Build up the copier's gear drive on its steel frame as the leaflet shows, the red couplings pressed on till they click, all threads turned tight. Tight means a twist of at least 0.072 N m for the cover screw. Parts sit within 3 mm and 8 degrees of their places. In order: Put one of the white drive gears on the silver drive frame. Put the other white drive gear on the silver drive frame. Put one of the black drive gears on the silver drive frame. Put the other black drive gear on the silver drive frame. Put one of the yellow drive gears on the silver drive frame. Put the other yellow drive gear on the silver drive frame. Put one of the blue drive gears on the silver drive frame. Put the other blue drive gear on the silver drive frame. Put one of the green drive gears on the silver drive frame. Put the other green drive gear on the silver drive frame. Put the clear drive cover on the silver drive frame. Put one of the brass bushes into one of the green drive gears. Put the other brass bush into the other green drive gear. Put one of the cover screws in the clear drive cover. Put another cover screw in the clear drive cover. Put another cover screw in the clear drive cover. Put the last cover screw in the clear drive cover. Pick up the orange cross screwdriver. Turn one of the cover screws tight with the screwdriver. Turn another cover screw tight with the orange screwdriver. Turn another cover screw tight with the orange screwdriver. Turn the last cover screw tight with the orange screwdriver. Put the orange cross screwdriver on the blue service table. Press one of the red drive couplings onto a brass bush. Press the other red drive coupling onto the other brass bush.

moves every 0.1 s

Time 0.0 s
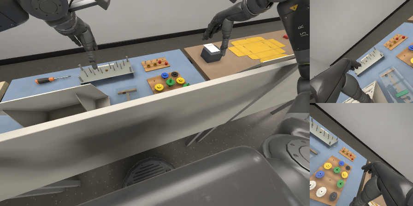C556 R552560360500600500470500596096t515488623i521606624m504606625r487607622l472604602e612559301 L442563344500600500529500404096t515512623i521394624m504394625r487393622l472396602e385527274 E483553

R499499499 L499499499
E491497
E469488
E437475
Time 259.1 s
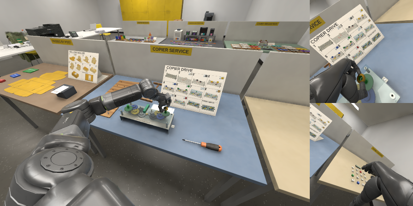C540 R636595247524591535551458575096t515488623i521606624m504606625r487607622l472604602e590588141 L509622380511599491437500422012t517472606i517435608m507455563r490457556l478458551e416583336 E537538

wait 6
L500500500
hold
L501500500
hold
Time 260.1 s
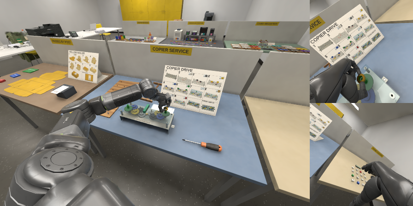C540 R636595247524591535551458575096t515488623i521606624m504606625r487607622l472604602e590588141 L509622380511599491437500423012t517472606i517435608m507455563r490457556l478458551e416583336 E537538

L501501501
L500501502
L499501502
L498500501
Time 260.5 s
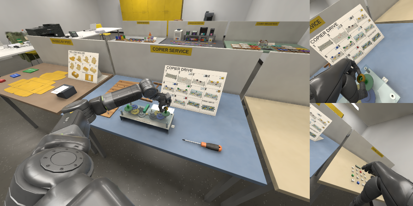C540 R636595247524591535551458575096t515488623i521606624m504606625r487607622l472604602e590588141 L509622381511599491437500422012t517472606i517435608m507455563r490457556l478458551e416583336 E537538

L498500500
L499501499
L500501499
hold
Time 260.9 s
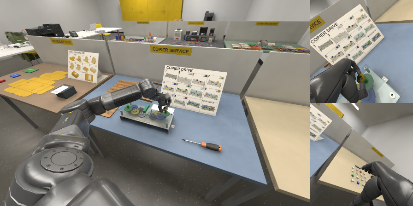C540 R636595247524591535551458575096t515488623i521606624m504606625r487607622l472604602e590588141 L509622380511599491437500422012t517472606i517435608m507455563r490457556l478458551e416583336 E537538

L501500500
L501500501
hold
hold
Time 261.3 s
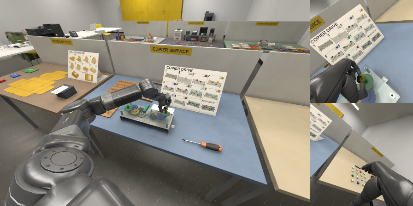C540 R636595247524591535551458575096t515488623i521606624m504606625r487607622l472604602e590588141 L509622380511599491437500422012t517472606i517435608m507455563r490457556l478458551e416583336 E537538

hold
L500498501
L500497501
L500497501
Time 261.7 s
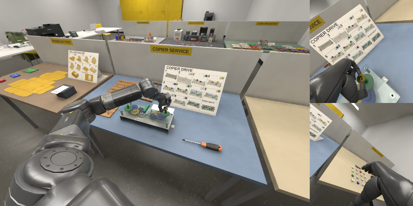C540 R636595247524591535551458575096t515488623i521606624m504606625r487607622l472604602e590588141 L509622380510599491437500422012t517472607i517435608m507455563r490457556l478458551e416583336 E537538

L500498500
hold
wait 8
L500501501
L500502501
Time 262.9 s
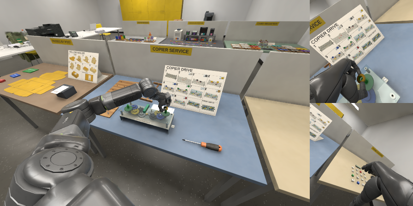C540 R636595247524591535551458575096t515488623i521606624m504606625r487607622l472604602e590588141 L509621381511599491437500422012t517472607i517435608m507455563r490457556l478458551e416582336 E537538

L501503501
L501504500
L500499500
hold
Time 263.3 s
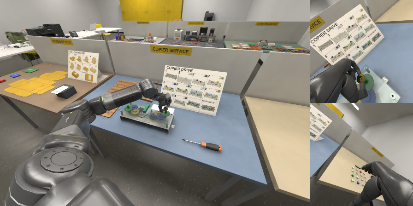C540 R636595247524591535551458575096t515488623i521606624m504606625r487607622l472604602e590588141 L509622381511599491437500422012t517472606i517435608m507455563r490457556l478458551e416583336 E537538

L500499501
hold
hold
hold
Lt501494497
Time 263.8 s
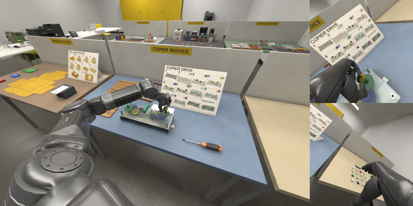C540 R636595247524591535551458575096t515488623i521606624m504606625r487607622l472604602e590588141 L509622381511599491437500422012t517472607i517435608m507455563r490457556l478458551e416583336 E537538

L500500500
L500500499
L500501499
L501501500
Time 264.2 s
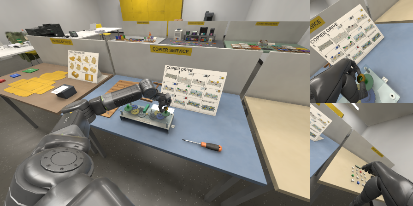C540 R636595247524591535551458575096t515488623i521606624m504606625r487607622l472604602e590588141 L509622380511599491437500423012t517472606i517435608m507455563r490457556l478458551e416583336 E537538

hold
L501501501
L500501502
L499501502
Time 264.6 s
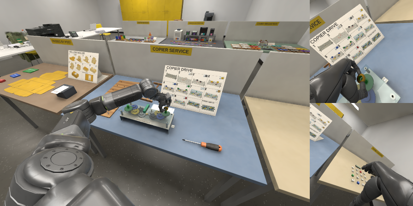C540 R636595247524591535551458575096t515488623i521606624m504606625r487607622l472604602e590588141 L510622381511599491437500423012t517472606i517435608m507455563r490457556l478458551e417583336 E537538

L499501501
L498501500
L499501499
L500501499
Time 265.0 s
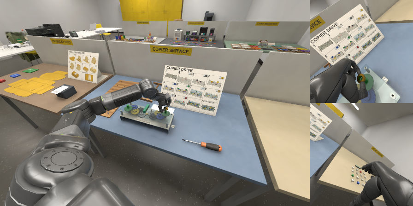C540 R636595247524591535551458575096t515488623i521606624m504606625r487607622l472604602e590588141 L509622381511599491437500422012t517472606i517435608m507455563r490457556l478458551e416583336 E537538

hold
L501501501
hold
hold
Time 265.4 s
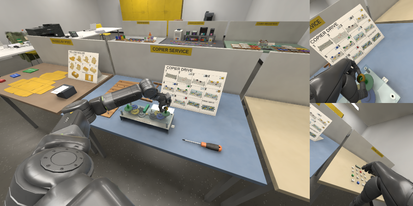C540 R636595247524591535551458575096t515488623i521606624m504606625r487607622l472604602e590588141 L509622381511599491437500422012t517472606i517435608m507455563r490457556l478458551e416583336 E537538

hold
L499498500
L499497500500500499500
hold
L500498501
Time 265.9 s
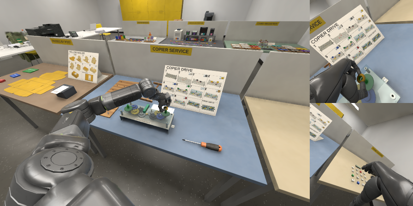C540 R636595247524591535551458575096t515488623i521606624m504606625r487607622l472604602e590588141 L509622380511599491437501422012t517472607i517435608m507455563r490457556l478458551e416583335 E537538

hold
hold
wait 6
L500500499
L500501498499500501500
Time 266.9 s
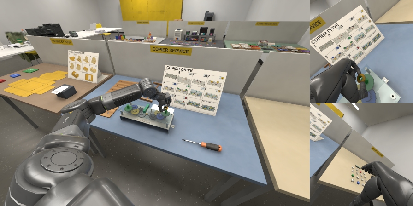C540 R636595247524591535551458575096t515488623i521606624m504606625r487607622l472604602e590588141 L509621381512599491437501423012t517472607i517435608m507455563r490457556l478458551e416583335 E537538

L500503498
L500503500
L500504500
L500505500
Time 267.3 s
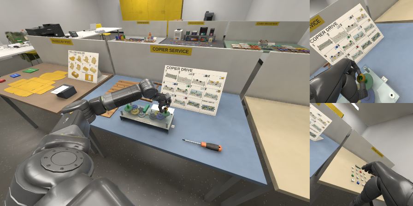C540 R636595247524591535551458575096t515488623i521606624m504606625r487607622l472604602e590588141 L509623380511599491437499422012t517472607i517435608m507455563r490457556l478458551e416583335 E537538

L500505500
L500505500
L500506500
L500506500i501508498
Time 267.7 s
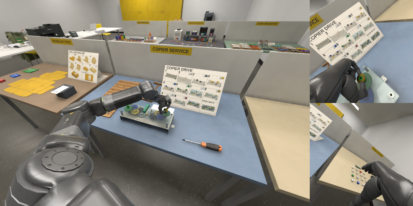C540 R636595247524591535551458575096t515488623i521606624m504606625r487607622l472604602e590588141 L509625380511599491437499423012t517472607i517435608m507455563r490457556l478458551e416584335 E537538

L500505501
L500505501
hold
L500502500
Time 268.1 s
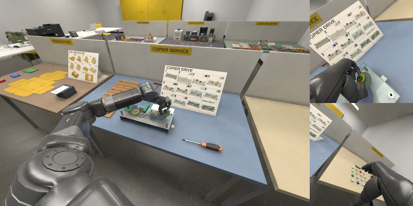C540 R636595247524591535551458575096t515488623i521606624m504606625r487607622l472604602e590588141 L509627380511599491437500423011t517472607i517436608m507455563r490457556l478458551e416585335 E537538

L500500500
hold
hold
hold
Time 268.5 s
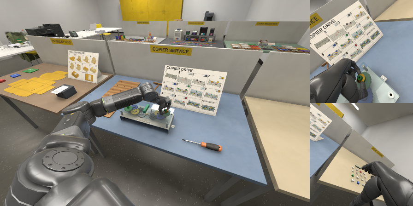C540 R636595247524591535551458575096t515488623i521606624m504606625r487607622l472604602e590588141 L509627380511599491437500423011t517472607i517436609m507455563r490457556l478458551e416585335 E537538

hold
hold
L499502501501492500500
L499504501501484500500
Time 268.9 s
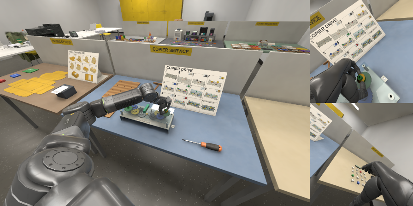C540 R636595247524591535551458575096t515488623i521606624m504606625r487607622l472604602e590588141 L509627380511599492442500418011t517472606i517436608m507455563r490457556l478458551e416585335 E537538

L499504500500480500500
L499504501500482500500
L499503501500495500500
L499503501500510501500
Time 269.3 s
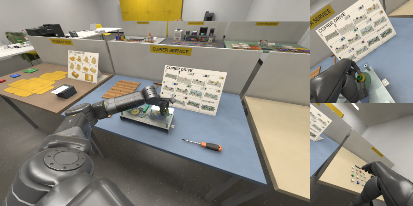C540 R636595247524591535551458575096t515488623i521606624m504606625r487607622l472604602e590588142 L509627380513599494455501411011t517472606i517436608m507455563r490457556l478458551e417587335 E537538

L499504501499518501500
L500504502499520500500
L500503502499520500500
L499503501500518500500
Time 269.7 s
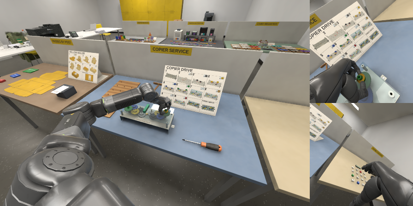C540 R636595247524591535551458575096t515488623i521606624m504606625r487607622l472604602e590588142 L510628380510599491432500426011t518472606i517436608m507455563r490457556l478458551e416585335 E537538

L499503501500512500500
hold
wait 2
L499502501t499497499i501504499
L499500501t500501500i500501500
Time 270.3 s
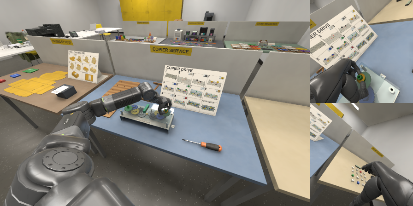C540 R636595247524591535551458575096t515488623i521606624m504606625r487607622l472604602e590588141 L509628380510599490427500431011t519471606i517435608m507455563r490457556l478458551e416584335 E537538

L500495501i500499500
L500490500t500502500i500499500
L500490500t500502500i500498500
Lt499503500i499496500m500500501r500500501l500500501
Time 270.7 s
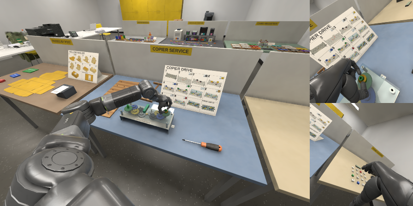C540 R636595247524591535551458575096t515488623i521606624m504606625r487607622l472604602e590588141 L509625380510599490427500431014t519474606i517434609m507455563r490457556l478458551e416583335 E537538

Lt498503500i499495499m500501505r500501504l500501504
Lt499497500i501505499m500501511r500503510l501503509
Lt500495500i501506499r500502509
hold
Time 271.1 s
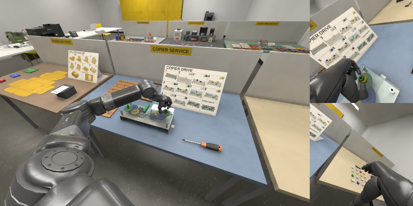C540 R636595247524591535551458575096t515488623i521606624m504606625r487607622l472604602e590588141 L509625380509599490427500431012t518473606i518435608m507457573r490460564l479461558e416583335 E537538

Lt500497500i500503500
L500499500
Lt499498500
Lt499501499i500502499
Lt500498499i501504498m500500499r500500498l500499499
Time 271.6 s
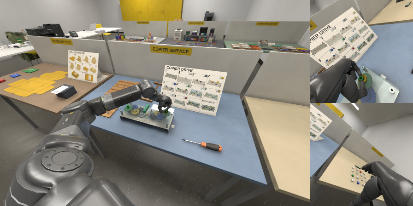C540 R636595247524591535551458575096t515488623i521606624m504606625r487607622l472604602e590588141 L509625380510599490427500431007t517470606i518439607m507456574r490460566l479461560e416583335 E537538

Lt500501500i500501500m500500501r499500500l500499500
L500501500t500498499i500502499m500500499r500500499l500500499
L500502500t500499501i499498501m500500501r500500501l500500501
Lt500499501i500498501
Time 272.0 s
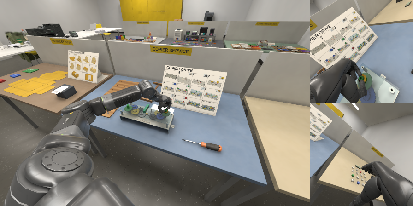C540 R636595247524591535551458575096t515488623i521606624m504606625r487607622l472604602e590588141 L509625380510599490427500431005t517468606i518439607m507457574r490460565l478461559e416583335 E537538

hold
hold
L500502501
L500505501
L500508500
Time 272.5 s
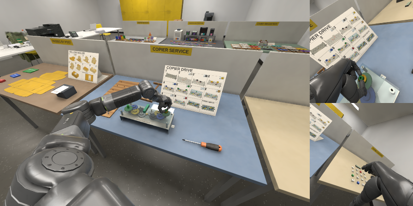C540 R636595247524591535551458575096t515488623i521606624m504606625r487607622l472604602e590588142 L509625380510599490427500431005t518467605i518438608m507456574r490460566l478461560e416584335 E537538

L500510500t500501501
L500512500t500502502
L500515501
L500517501
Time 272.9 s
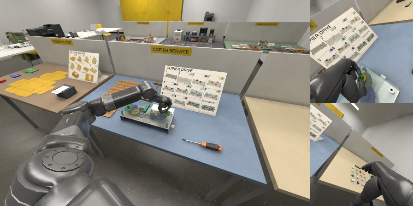C540 R636595247524590535551457575096t515488623i521606624m504606625r487607622l472604602e591588142 L510626381510599491427501431005t518467604i518438607m507456574r490460566l478461560e416584336 E537538

L500519501t500503503i499500501
L500520501t500503504
L499520501t500501503i500501500l500500499
L499521501t500498502i500503500m500500497r500500498l501500498
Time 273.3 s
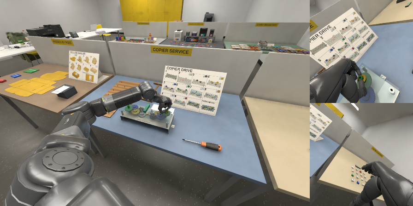C539 R637595248524590535551457575096t515488623i521606624m504606625r487607622l472604602e591587143 L510626382511599491427502431004t518467602i518439606m507456574r490460566l478461559e417585337 E537538

Lt501495501i501505499r500500497l501500497
Lm500500497r500500497
Lm500500497r500500497l501500497
L500521501m500500497r500500497
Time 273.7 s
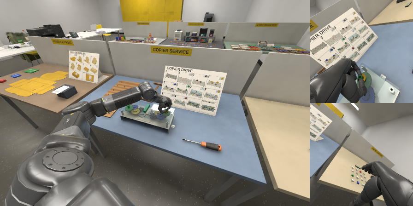C539 R637595248524590535551457575096t515488623i521606624m504606625r487607622l472604602e592587143 L510626382511599492427502431002t518465602i519440605m507456570r490460562l479460556e417585337 E537538

hold
Lm500500497r500500497l500500498
L500520501t500498502i500503500
L500515501t500499501i500501500m500500501r500499500l501500500
L500509501t500501500i500499500r500500502l500500501
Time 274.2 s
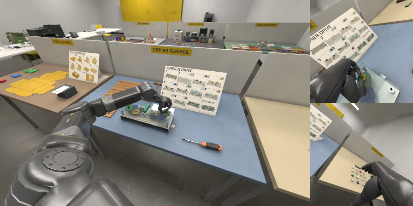C539 R637595248524590535551457575096t515488623i521606624m504606625r487607622l472604602e592587143 L510626382511599491427502431002t518465602i519439605m507456567r491460559l479460554e417585337 E537538

L501501501t500502501
L501492501t500503501i500498501l500500501
L501486501t500503501i500497501
L500484500i500498500
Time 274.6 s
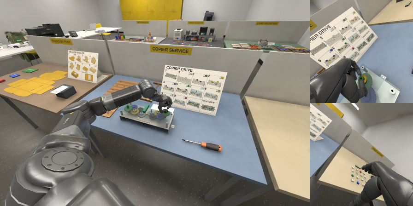C540 R636595247524591535551458575096t515488623i521606624m504606625r487607622l472604602e590587141 L509624380509599490427500431006t518468603i519437605m507456569r491460561l479460555e416583335 E537538

L500490499t500502500m500500501r500500501
Lt499502502i499498501m500500503r500500502l500500502
Lt500503503i499498502m500500504r500500503l500501502
Lt500502503i499498502r499499503l500501502
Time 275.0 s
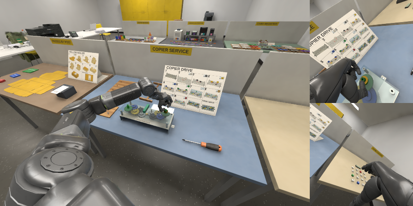C540 R636595247524591535551458575096t515488623i521606624m504606625r487607622l472604602e590588141 L509621380509599490427500431010t518471604i518435606m507456572r491460563l479461557e416583336 E537538

L500500501m500500502r500500502l500500502
L500497501t499501501r500500502
L499492501l500500502
L491490506500498500500t499506500i499494500
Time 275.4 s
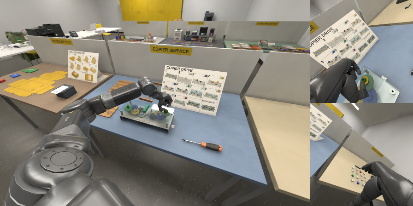C540 R636595247524591535551458575096t515488623i521606624m504606625r487607622l472604602e590588141 L509620380510599490427500431012t517472606i518434607m507457574r490460566l478461559e416582336 E537538

L476494515500493500500t499506501
L462499524500488500500i499495500m499500501
L454503528500485500500t500502500
L453503530500484500500
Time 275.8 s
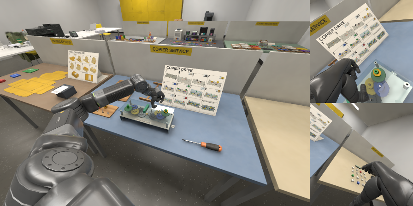C540 R636595247524591535551458575096t515488623i521606624m504606625r487607622l472604602e590588141 L496619389511599492438500422021t516478607i517428607m506457574r490460566l478461560e409578333 E537538

L453504530500485500500
L453504531500485500500
L454504530500485500500
L453505530500485500500
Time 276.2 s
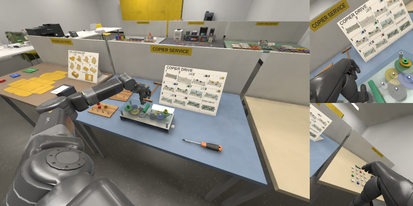C540 R636595247524591535551458575096t515488623i521606624m504606625r487607622l472604602e591588141 L477621401513599494456500410022t517479606i517427607m506457574r490460566l478461560e402574329 E537538

L453505529500485500500
L452504526500485500500
L451503521500485501500
L448504514500485501500
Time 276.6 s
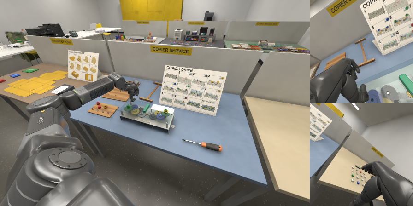C540 R636595247524591535551458575096t515488623i521606624m504606625r487607622l472604602e591588141 L457623412514599496476500403022t517479606i517427607m506457574r490460566l478461560e398571327 E537538

L447504508500485501500
L445504505501485500500
L445503504501485500500
L445503504500485500500
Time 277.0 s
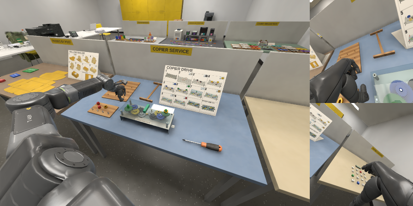C540 R636595247524591535551458575096t515488623i521606624m504606625r487607622l472604602e591588141 L435624415514599500497500400022t517479606i517427607m506457574r490460566l478461560e392563322 E537538

L446504504500485500500
L446504504500485501500
L446504504500485501500
L448505504500486500500
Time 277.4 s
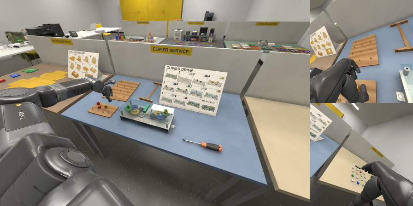C540 R636595247524591535551458575096t515488623i521606624m504606625r487607622l472604602e591588141 L412626417514599503519500402022t517479606i517427607m506457574r490460566l478461560e389557319 E537538

L454508504500487500500
L466515503500490501500
L481524502
L494527501
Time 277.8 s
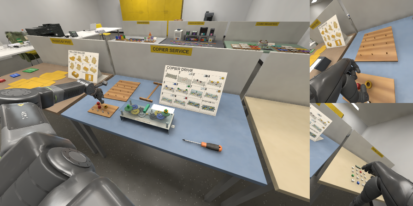C540 R636595247524591535551457575096t515488623i521606624m504606625r487607622l472604602e591588141 L398632418514599505532500405022t517479606i517427607m506457574r490460566l478461560e390558319 E537538

L499524500
L501518500
L501512500
L502507500
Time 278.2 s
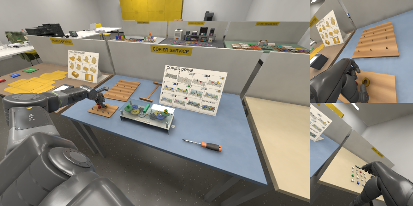C540 R636595247524591535551458575096t515488623i521606624m504606625r487607622l472604602e591588141 L397641418513599505532500405022t517479606i517427607m506457574r490460566l478461560e391563320 E537538

hold
L501501500
hold
hold
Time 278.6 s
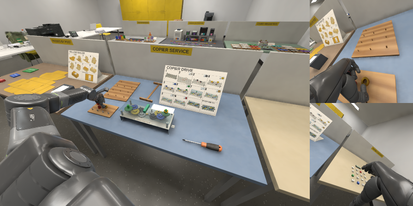C540 R636595247524591535551458575096t515488623i521606624m504606625r487607622l472604602e591588141 L397642418513599505532500405022t517479606i517427607m506457574r490460566l478461560e391564321 E537538

hold
hold
hold
L503498500
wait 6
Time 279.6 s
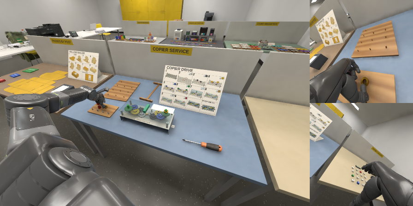C540 R636595247524591535551458575096t515488623i521606624m504606625r487607622l472604602e591588141 L397641418513599505532500405022t517479606i517427607m506457574r490460566l478461560e391563320 E537538

L501504500499499500500
L502509499
L502513499
L501512499
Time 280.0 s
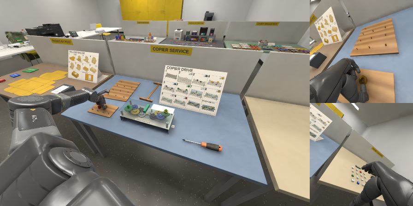C540 R636595247524591535551458575096t515488623i521606624m504606625r487607622l472604602e591588141 L398645418513599504533500405022t517479606i517427607m506457574r490460566l478461560e392566321 E537538

L501510500
L501507500
L501503500
L501501500
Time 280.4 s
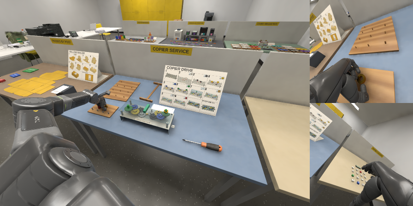C540 R636595247524591535551458575096t515488623i521606624m504606625r487607622l472604602e591588141 L398648417513599504533500405022t517479606i517427607m506457574r490460566l478461560e392568321 E537538

hold
hold
Lt500497500i500503500
Lt501495500i501505500
hold
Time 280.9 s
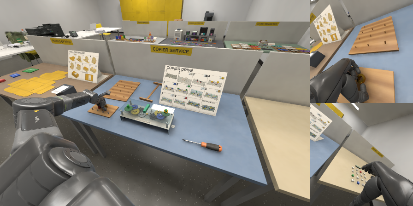C540 R636595247524591535551458575096t515488623i521606624m504606625r487607622l472604602e591588141 L398648417513599504533500405018t517476606i517430607m506457574r490460566l478461560e392568321 E537538

Lt500497500i500505500
Li500505500
Lt500498500i500505500
Lt500501500i500501500
